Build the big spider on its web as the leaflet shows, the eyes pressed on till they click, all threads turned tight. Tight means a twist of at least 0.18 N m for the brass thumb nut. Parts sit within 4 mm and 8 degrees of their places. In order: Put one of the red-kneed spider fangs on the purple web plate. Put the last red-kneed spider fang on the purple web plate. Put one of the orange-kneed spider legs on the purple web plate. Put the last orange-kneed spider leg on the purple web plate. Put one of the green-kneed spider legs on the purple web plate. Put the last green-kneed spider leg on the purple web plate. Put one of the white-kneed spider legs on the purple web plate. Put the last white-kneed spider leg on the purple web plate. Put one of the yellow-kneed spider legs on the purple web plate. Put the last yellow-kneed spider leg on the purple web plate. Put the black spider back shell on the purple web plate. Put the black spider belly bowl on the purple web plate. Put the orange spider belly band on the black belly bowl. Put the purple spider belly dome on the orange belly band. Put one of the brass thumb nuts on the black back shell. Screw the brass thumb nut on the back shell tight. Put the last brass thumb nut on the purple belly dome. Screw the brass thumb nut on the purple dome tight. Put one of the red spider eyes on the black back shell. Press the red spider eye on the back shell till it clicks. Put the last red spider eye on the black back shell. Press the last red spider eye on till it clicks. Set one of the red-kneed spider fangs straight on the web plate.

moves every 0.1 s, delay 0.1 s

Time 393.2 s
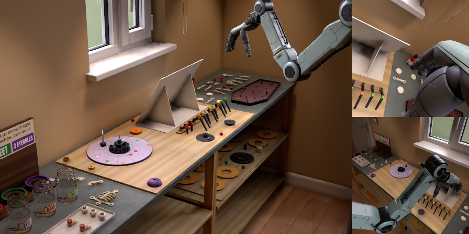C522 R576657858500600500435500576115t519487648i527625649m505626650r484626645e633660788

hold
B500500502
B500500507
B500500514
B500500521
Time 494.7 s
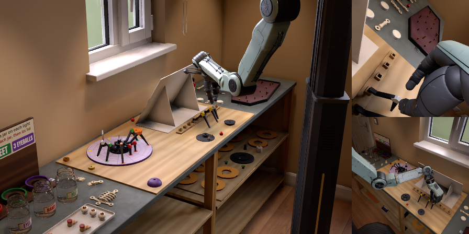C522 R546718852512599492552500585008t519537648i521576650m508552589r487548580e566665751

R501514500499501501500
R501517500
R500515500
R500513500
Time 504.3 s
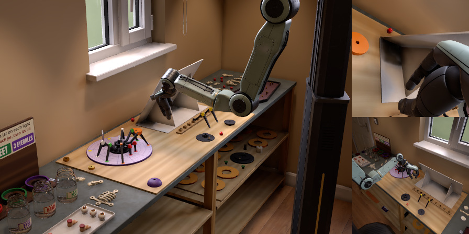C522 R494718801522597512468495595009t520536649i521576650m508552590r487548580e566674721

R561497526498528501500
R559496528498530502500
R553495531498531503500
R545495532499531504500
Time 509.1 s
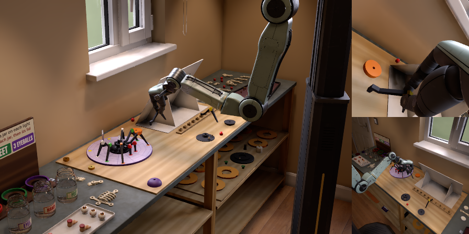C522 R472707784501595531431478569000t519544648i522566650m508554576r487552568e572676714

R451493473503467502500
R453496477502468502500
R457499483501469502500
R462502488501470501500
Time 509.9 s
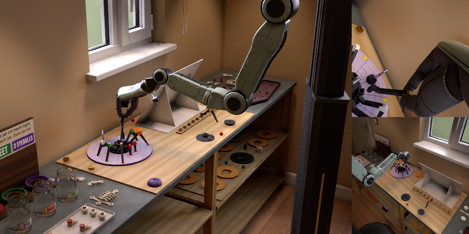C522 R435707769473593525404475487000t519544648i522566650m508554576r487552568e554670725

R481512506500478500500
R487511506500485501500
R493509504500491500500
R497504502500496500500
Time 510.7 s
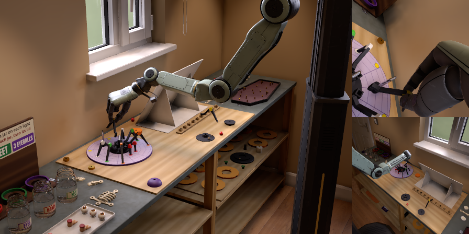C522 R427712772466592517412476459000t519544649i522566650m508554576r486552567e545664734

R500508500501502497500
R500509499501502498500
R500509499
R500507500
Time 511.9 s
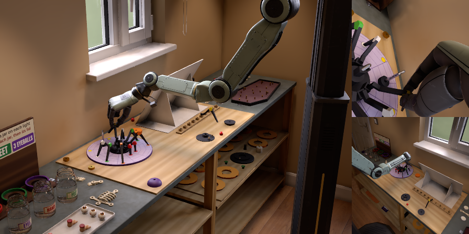C522 R428718772469593519411479460000t520544649i522566650m508554576r486552567e545664733

R502501497t503510497i502491497
R501501497
R500502498500500499500
R495504500498500494500
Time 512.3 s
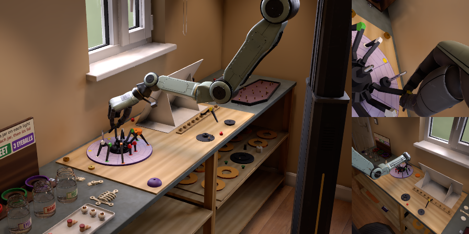C522 R429719771470593519411479460000t520544649i523566650m508554576r486552567e545664733

R490506503496500488500
R487508503495500485500
R488508503496499486500
R492505502497499490500
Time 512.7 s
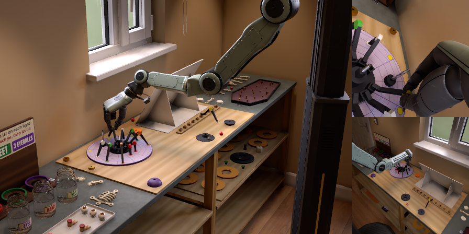C522 R425723772490599512408496460000t520544649i523566650m508554576r486552567e531653739

R497503500
R500502499
R501501500
hold
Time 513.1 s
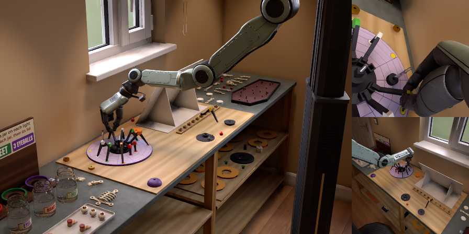C522 R424724772492599511408497461000t520544649i523566650m508554576r486552567e528650741

hold
Ri501491497
R500501499t501504499i500496499
Rt500499500i500501500
R500500500
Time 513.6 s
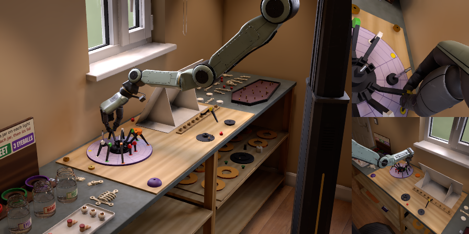C522 R424724772492599511408497461000t520544649i522567651m508554576r486552567e528650741

hold
R500499500t501499500i500501500
R500496500t501498500i500502500
R500494500t500494500i499507500m500500502r500499502
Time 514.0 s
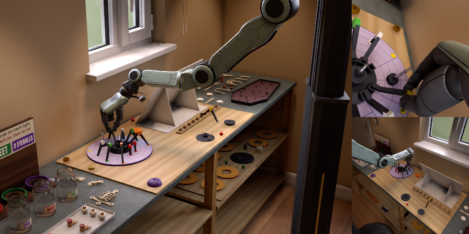C522 R424724772492599511408497461000t520542649i523568651m508554576r486552567e528651741

R500489500t500493500i499508500r500498506
R501483501t499496500m500499508r501497508
R506479506499504500500i499502500m500499505r501498508
R512480511498509500500m500499509r501499506
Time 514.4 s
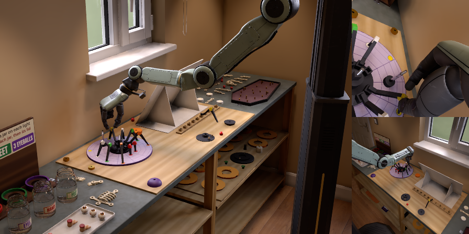C522 R425718772492599511408497461009t520536649i522576651m508553581r486549574e531652740

R520485512498515500500r500500504
R527491512499519500500m500500506
R533495512499522500500
R540497513500525501500r500500501
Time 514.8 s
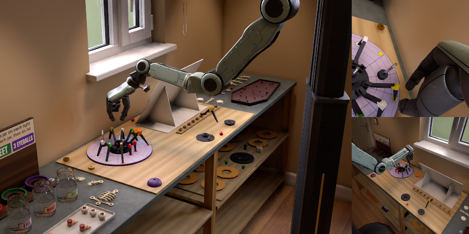C522 R435712778494599510401495485009t519536649i521576651m508552589r487548579e542662735

R546499514500526501500
R552501515501528500500
R557502516502529499500
R559503517502528498500
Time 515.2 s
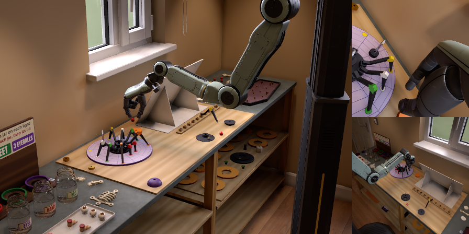C522 R460711785498599513405494531009t519536649i521576651m508552589r487548580e561672725

R559503519502528498500
R558503521503528497500
R556503522503528496500
R556503524503528495500
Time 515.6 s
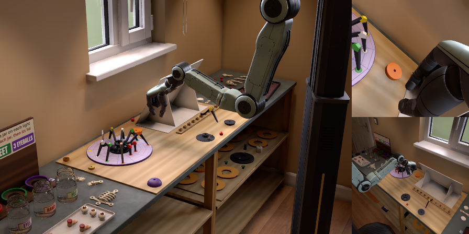C522 R482712792505599514422495563009t519536649i521576651m508552589r487548580e574676718

R555503526503528495500
R554502530503529495500
R552502533502530494500
R549502536501530493500
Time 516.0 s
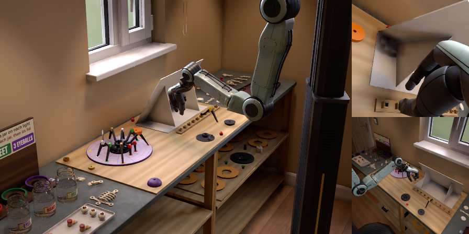C522 R507713804516598513456496590009t519536649i521576651m508552589r487548580e578677717

R547502539501531492500
R543502541500531492500
R538501542499530492500
R533501543499529493500
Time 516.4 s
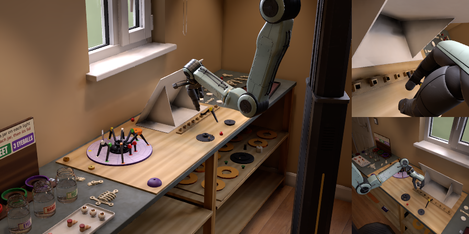C522 R528714820529596501500499600009t519536649i521576651m508552589r487548580e570674728

R528501542499528493500
R522502538498526494500
R516503534498523495500
R511504526498516496500
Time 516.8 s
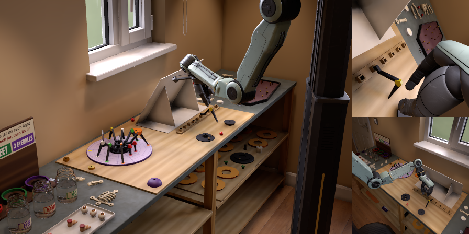C522 R540715838534592483544500590009t519536649i521576651m508552589r487548580e560664748

R506505518499509498500
R503505509500504499500
hold
hold
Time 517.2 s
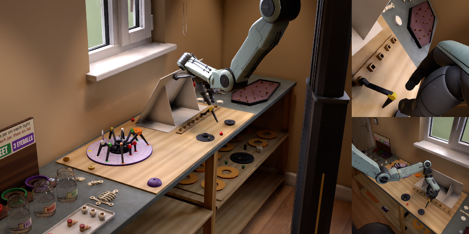C522 R542716842534591479552500585009t519536649i521576651m508552589r487548580e557660755

hold
R500507500
R500514500500501501500
R500517500
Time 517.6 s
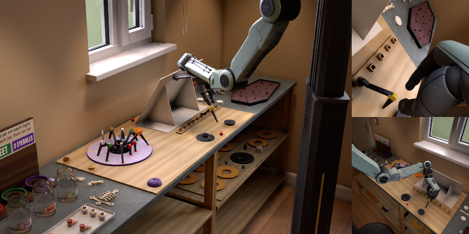C522 R542719842534592479552500586009t519536649i521576651m508552589r487548580e557660755

R500515500
R500512500
R500509500t500502500i500497500
R500505500t500506500i500494500
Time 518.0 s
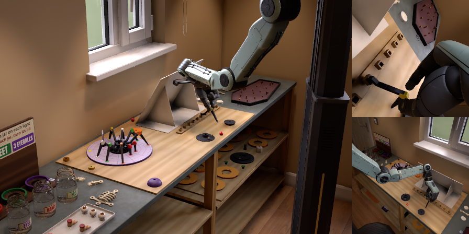C522 R542725842534592478553501585008t519537649i521575651m508552589r487548580e557659755

R500502500i500493500
R500501500t500505500i501493500
Rt500505500i501493500
Rt500505500i501493500
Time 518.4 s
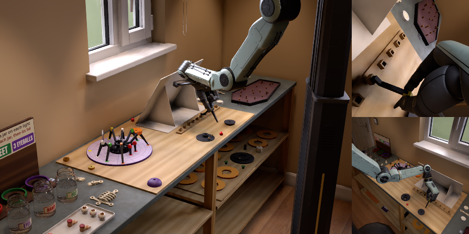C522 R542726842533592478553501585000t519542649i522568651m508552589r487548580e557659755

Rt500502499i500496498
Rt501506498i501493497m500500498r500500498
R500500499t501511496i501491496m500499496r500500496
R500496499t501514496i501493497
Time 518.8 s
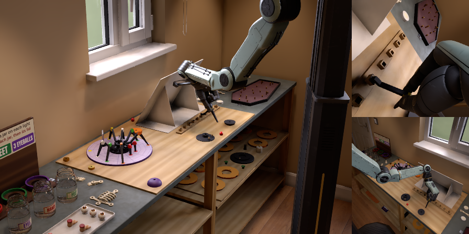C522 R542726843533592479553501585000t520541649i522563650m508552588r487548579e557660755

R500491499t501513496i501494497m500500496r500500496
R500486500i501494497m500500496r500500497
R501483499500499500500i501494497m500500496r500500497
R505477494500497500500i501494497m500500496r500501497
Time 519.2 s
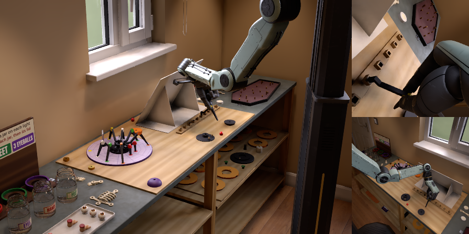C522 R542721842533592479552501585000t519541649i522563650m508552583r487548574e557660754

R509472488500494500500
R511475483501490500500i501494497m500500496r500501497
R511481478501487500500
R512485476501485500500t503512496i501494497m500501497r500501497
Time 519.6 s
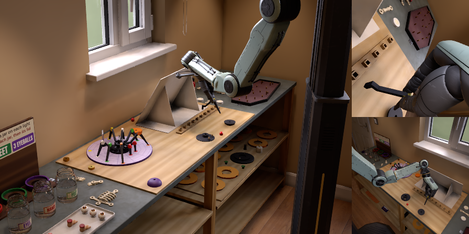C522 R546711837535592484542500591000t519541649i522563650m508552578r487550570e565668743

R511487475501482500500
R510490472501479500500
R509491469502476500500i501495497m500502499r500501499
R505491465502473501500
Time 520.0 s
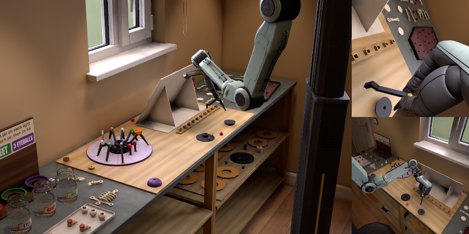C522 R550705826537593497514497599000t519541649i522562650m508553576r487550568e576676725

R501491461502471501500t503513497
R496490459503469501500
R488489456503467502500t502509498i501490497
R478487454503466503500
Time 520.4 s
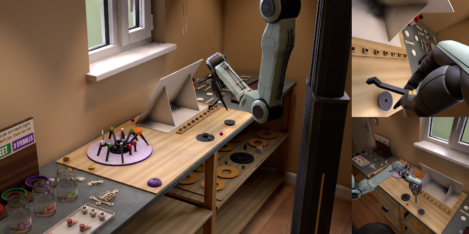C522 R549700809533593518469493595000t520545648i522567650m508555576r487551567e591678703

R468485454503466503500
R459484456503468503500
R452484460502470503500
R448484466501472503500
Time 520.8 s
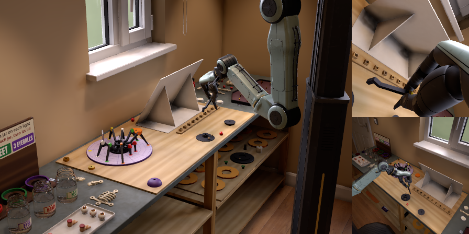C522 R530692788514592537424486564000t519544648i522566651m508555576r487551567e601676693

R445483470501474503500
R443483473502476503500
R441484475502477503500
R440484478501477503500
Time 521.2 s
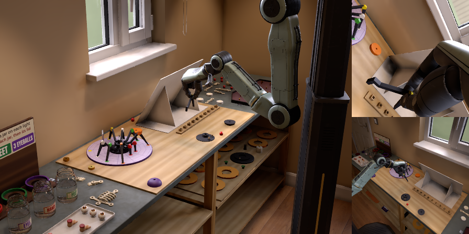C522 R509685778499590543408482536000t519544648i522566651m508555576r487551567e597678700

R439484480501476503500
R439484482501476502500
R439484483501476502500
R439484484501475503500
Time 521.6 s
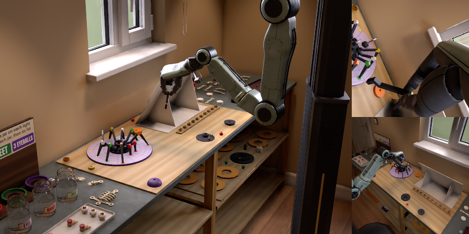C522 R482678770482589542402480501000t519544648i522566651m508555576r487551567e581678712

R438485485501473503500
R438486486501470503500
R438487487502468503500
R442488489502468504500
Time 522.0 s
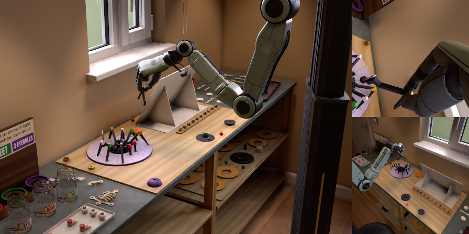C522 R455672763463587533411477461000t519544648i522566651m508555576r487551567e560672724

R449490490501468504500
R457492492500470503500
R465494494500472503500
R470496495500474503500
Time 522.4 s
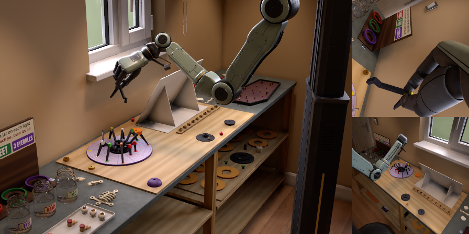C522 R431668758447584512443476421000t519544648i522566651m508555576r487551567e541661736

R475497496500476502500
R479498496500479502500
R482499497500480502500
R485500497500481501500
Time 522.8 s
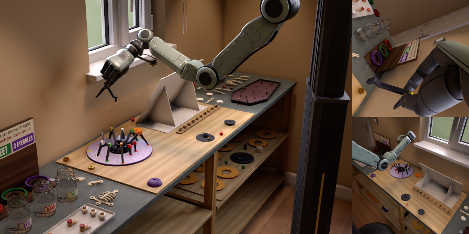C522 R422667756443582496470475408000t519544648i522566651m508555576r487551567e528648745

R488500498500483501500
R491501498500485501500
R492501498500486501500
R492502497500487501500
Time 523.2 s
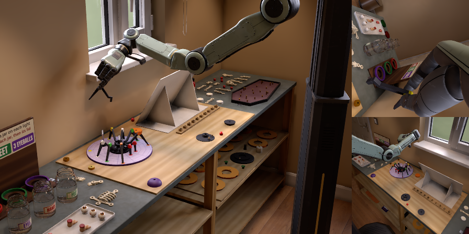C522 R417668754445581482495475403000t519544648i522566651m508555576r487551567e517633751

R493504497500489501500
R496503498500494500500
hold
R501500500
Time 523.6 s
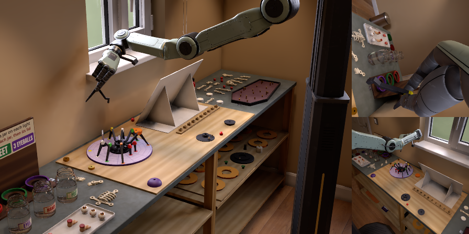C522 R414669753447580474508474404000t519544648i522566651m508555576r487551567e512623753

hold
hold
hold
R500501500
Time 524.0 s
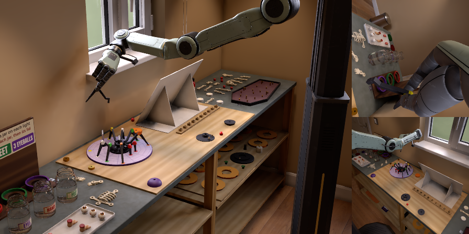C522 R415669753447581474508474404000t519544648i522566651m508555576r487551567e512624753

R500504500e500503500
R500510500e499510500
R500516500e500517500
R500521500e500519500
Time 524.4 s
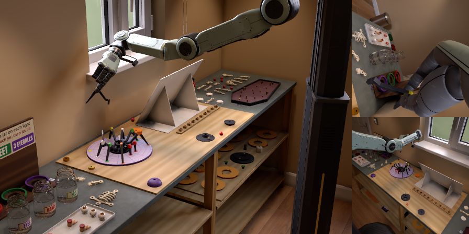C522 R415672753447581475507474404000t519544648i522566651m508555576r487551567e512628753

R500525500e499517500
R500521500e499517500
R500518500e500518500
R500517500e500518500
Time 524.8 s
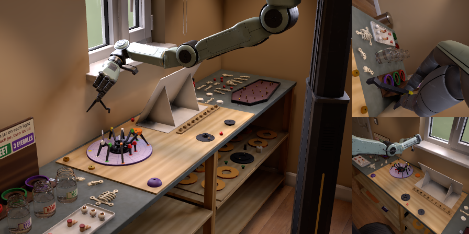C522 R415682753447581474508474404000t519544648i522566651m508555576r487551567e512636753

R500517500e500518500
R500517500e500518500
R500517500e500518500
R500518500e500518500
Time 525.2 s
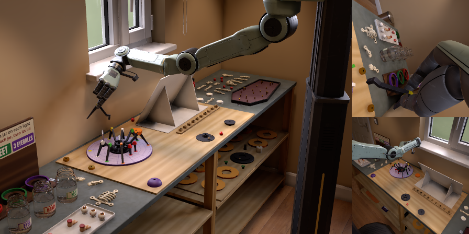C522 R415690753447581474507474404000t519544648i522566651m508555576r487551567e512644753

R500518500t503509497i502489496e500518500
R500517500e500518500
R500517500e500518500
R500517500e500518500
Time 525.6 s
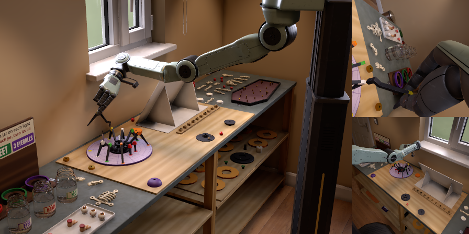C522 R415699753447581475507474404000t520544648i522566650m508555576r487551567e512652753

R500518500e500519500
R500520500e500519500
R500519500e500519500
R500517500e500519500
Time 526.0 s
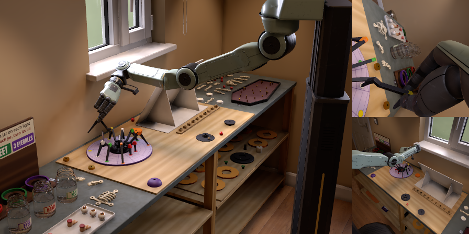C522 R415707753447581475507474404000t520544648i522566650m508555576r487551567e512660753

R500516500e500519500
R500513500e500520500
R500507500e500513500
hold
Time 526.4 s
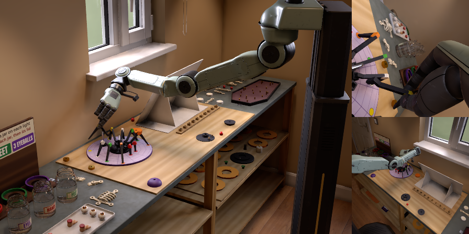C522 R415713753447581475507474404000t520544648i522566650m508555576r487551567e512668753

hold
hold
hold
R500505499501500501500
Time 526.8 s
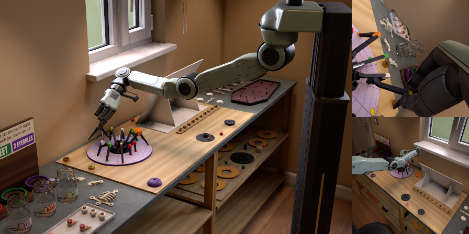C522 R415713753447581475507474404000t520544648i522566650m508555576r487551567e512667753

R501510498501501503500
R501511499
R500510500
R500507500
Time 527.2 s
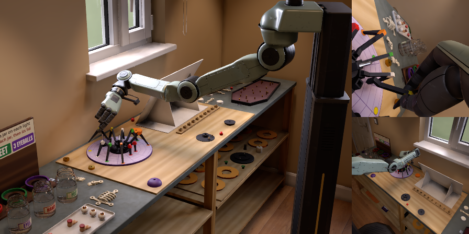C522 R415716753444579476507476403000t520544648i522566650m508555576r487551567e513670752

R500506500
R500504500
R500503501
R500502502
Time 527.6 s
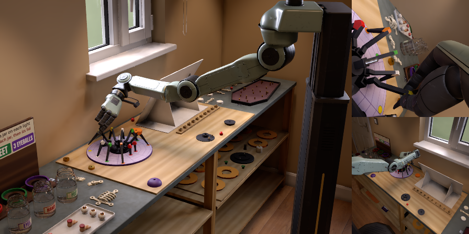C522 R415719753444579476507475403000t520544648i522566650m508555576r487551567e513670752

R500501503
R501500502
R501500501
R502501501
